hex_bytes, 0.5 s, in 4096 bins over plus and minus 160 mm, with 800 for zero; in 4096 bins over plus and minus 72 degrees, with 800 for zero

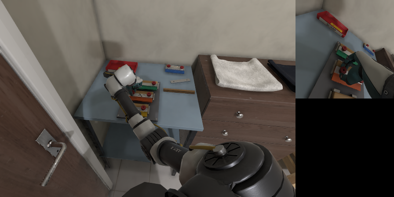R -78 552 591, 0 100 0, 22 0 98, 18, tips 16 30 124, 24 63 125, 6 62 125, -9 41 57, -21 41 52. Base. Head -39 44. Camera 611, 1 72 70, 100 -2 0

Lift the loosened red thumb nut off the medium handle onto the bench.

8087FE7FE8057FD214F7F7F17FA80B8008008008008008007F881F7F07FC80D7EA800800800800800
